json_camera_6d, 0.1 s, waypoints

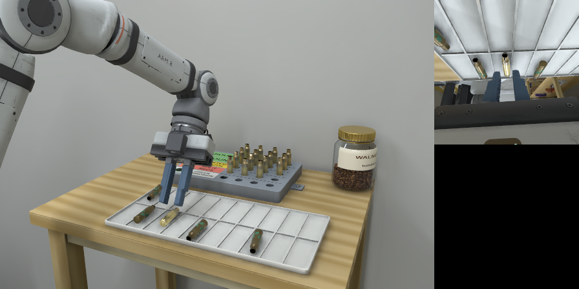R -83 99 747, -19 94 -28, 94 9 -33, 19. Camera 355, 0 -96 -29
{"arm": {"position": [-0.083, 0.099, 0.747], "rotation": [0.286, 0.329, 0.900, 0.938, 0.093, -0.333], "gripper": 0.019}}

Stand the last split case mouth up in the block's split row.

{"arm": {"position": [-0.083, 0.112, 0.751], "rotation": [0.285, 0.315, 0.905, 0.938, 0.104, -0.331], "gripper": 0.019}}
